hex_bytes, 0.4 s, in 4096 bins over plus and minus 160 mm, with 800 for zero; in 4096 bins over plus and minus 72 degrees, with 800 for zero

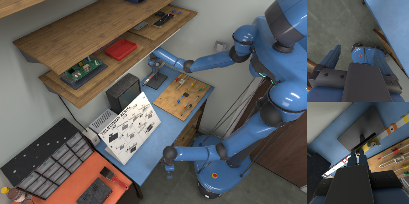R -36 1047 1210, 0 100 0, 88 0 48, 11. L 46 1120 385, 0 100 0, -4 0 100, 94. Base. Camera 1196, -3 77 63, 100 4 0

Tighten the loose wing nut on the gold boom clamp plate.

8018008008007F9D0DFFF800800800800800800000800800800
